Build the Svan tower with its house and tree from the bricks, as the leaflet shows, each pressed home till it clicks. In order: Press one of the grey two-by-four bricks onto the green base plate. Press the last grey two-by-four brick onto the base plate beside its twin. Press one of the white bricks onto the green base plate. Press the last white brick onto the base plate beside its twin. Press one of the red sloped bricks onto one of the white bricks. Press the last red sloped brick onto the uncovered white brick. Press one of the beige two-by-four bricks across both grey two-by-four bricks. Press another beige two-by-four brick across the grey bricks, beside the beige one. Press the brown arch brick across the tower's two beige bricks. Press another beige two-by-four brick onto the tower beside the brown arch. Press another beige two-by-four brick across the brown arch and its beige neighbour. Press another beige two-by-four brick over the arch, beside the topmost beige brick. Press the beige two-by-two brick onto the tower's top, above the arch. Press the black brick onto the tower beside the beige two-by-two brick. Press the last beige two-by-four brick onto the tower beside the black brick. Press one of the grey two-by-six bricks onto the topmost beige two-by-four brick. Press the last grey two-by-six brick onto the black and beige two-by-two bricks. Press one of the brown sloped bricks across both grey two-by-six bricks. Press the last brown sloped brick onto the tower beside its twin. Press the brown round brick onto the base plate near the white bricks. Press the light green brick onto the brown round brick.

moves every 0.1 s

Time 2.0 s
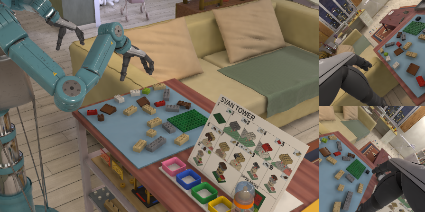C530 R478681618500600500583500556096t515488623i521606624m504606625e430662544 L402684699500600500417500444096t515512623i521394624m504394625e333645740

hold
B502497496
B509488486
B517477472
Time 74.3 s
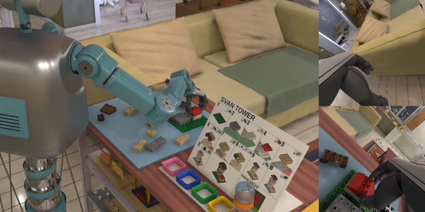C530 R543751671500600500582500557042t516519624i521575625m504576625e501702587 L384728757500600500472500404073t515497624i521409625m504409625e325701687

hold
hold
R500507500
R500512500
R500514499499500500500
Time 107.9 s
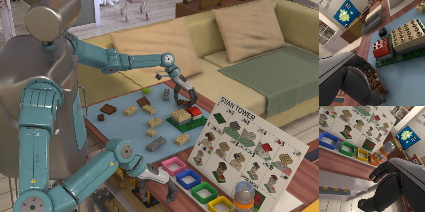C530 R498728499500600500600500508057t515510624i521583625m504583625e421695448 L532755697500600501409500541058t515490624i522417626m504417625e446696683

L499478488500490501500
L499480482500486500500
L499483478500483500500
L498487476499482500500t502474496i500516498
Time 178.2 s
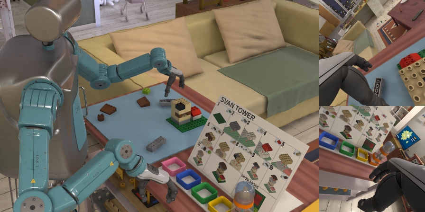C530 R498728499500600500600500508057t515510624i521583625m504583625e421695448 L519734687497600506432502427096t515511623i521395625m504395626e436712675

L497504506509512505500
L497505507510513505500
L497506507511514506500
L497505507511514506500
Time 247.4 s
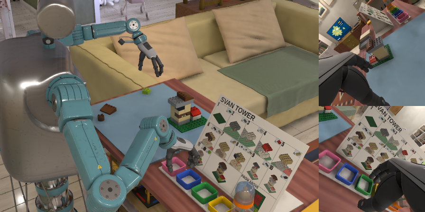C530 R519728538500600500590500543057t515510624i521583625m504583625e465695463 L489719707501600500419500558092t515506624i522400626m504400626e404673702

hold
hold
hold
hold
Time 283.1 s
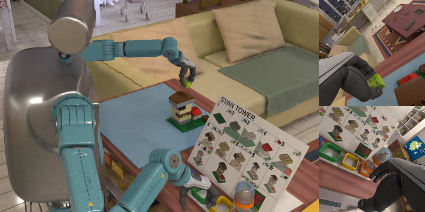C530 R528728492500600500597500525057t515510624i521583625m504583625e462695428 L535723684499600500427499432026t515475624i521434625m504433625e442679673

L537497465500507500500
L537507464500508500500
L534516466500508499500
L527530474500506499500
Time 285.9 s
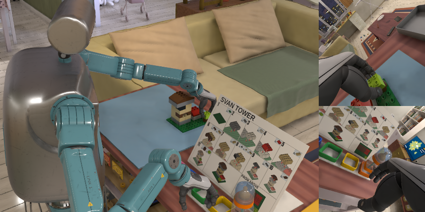C530 R528728492500600500597500525057t515510624i521583625m504583625e462695428 L555752664500600500417500444026t514475624i521434625m504434625e463691652

L500511500
Lt503479494
Lt503478494i500515496m500506499
L499507500t503477493m500507498
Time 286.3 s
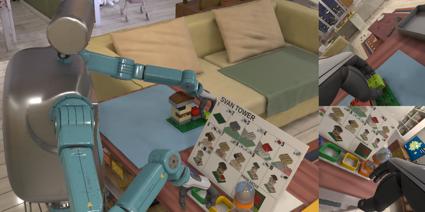C530 R528728492500600500597500525057t515510624i521583625m504583625e462695428 L555752664500600500417500444026t514476624i521435625m504434625e463691652

L499505500t503476493i499516495
L499505500
Lt502477493i499515495
hold
Lt502478494i500514495m501506498
Lt502484496i500511497m500505499
L500504500t501494499i500504499m500502499
L500503500t500501500i499500500m500499500
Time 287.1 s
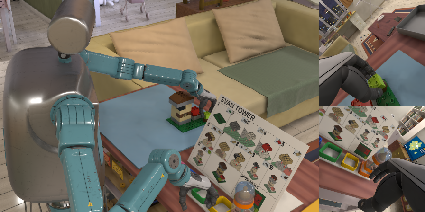C530 R528728492500600500597500525057t515510624i521583625m504583625e462695428 L556752664500600500417500444027t515477624i521435625m504434625e463691652

Lt500501500i499499500
L499502500t500501500i500498500m500498500
Lt500502500i500497500m500497500
L500499500t500505500i500492500m500493500
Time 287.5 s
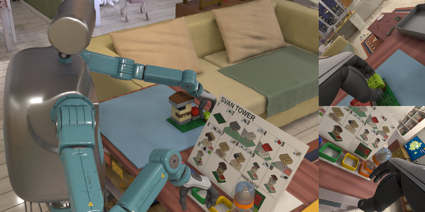C530 R528728492500600500597500525057t515510624i521583625m504583625e462695428 L555753664500600500417500444033t514479624i521431625m504431625e463691652

L500498500t500508500i500488500m500490500
L500495500t501505500i500491500
L500490500i500496500
L501484500
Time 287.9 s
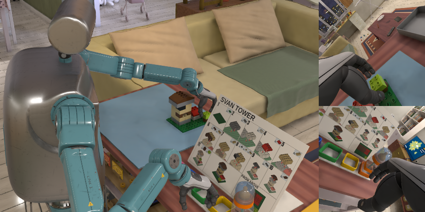C530 R528728492500600500597500525057t515510624i521583625m504583625e462695428 L555750664500600500417500444048t515484624i521422625m504422625e462691653

L504477500m500500501
L507472501
L513467501
L518466501
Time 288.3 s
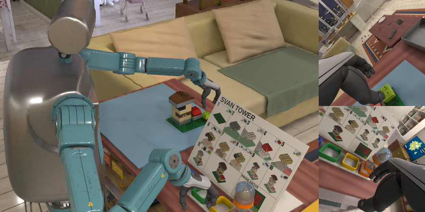C530 R528728492500600500597500525057t515510624i521583625m504583625e462695428 L559737664500600500417500444048t515485624i521422625m504422626e465686654

L520469501
L517474501
L512480501
L509486501
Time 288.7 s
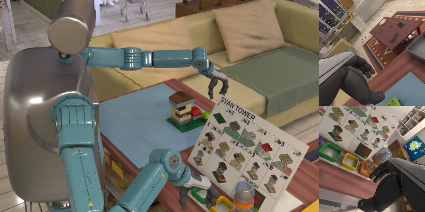C530 R528728492500600500597500525057t515510624i521583625m504583625e462695428 L566727664500600500417500444048t515485624i521422625m504422626e472679650

L505492500
hold
hold
hold
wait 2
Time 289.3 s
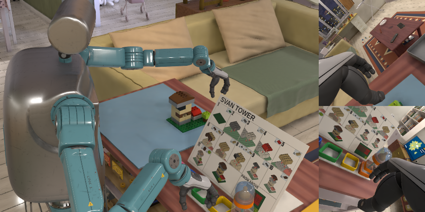C530 R528728492500600500597500525057t515510624i521583625m504583625e462695428 L567726664500600500417500444048t515485624i521422625m504422626e473678648

L500501501
hold
hold
hold
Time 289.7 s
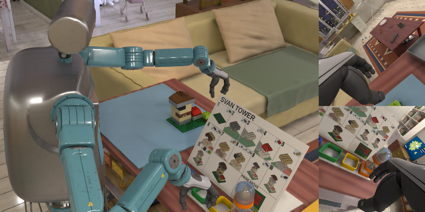C530 R528728492500600500597500525057t515510624i521583625m504583625e462695428 L567726665500600500417500444048t515485624i521422625m504422626e473678648

hold
hold
hold
hold
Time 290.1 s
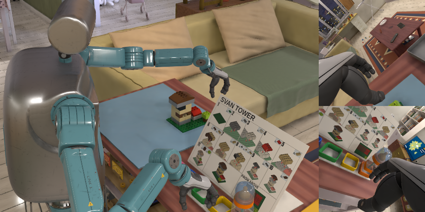C530 R528728492500600500597500525057t515510624i521583625m504583625e462695428 L567726665500600500417500444048t515485624i521422625m504422626e473678648

hold
hold
hold
hold
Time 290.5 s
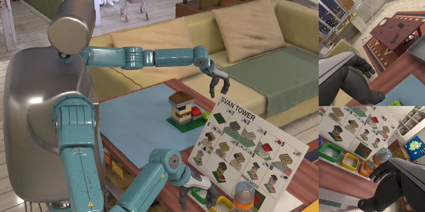C530 R528728492500600500597500525057t515510624i521583625m504583625e462695428 L567726665500600500417500444048t515485624i521422625m504422626e473678648

done
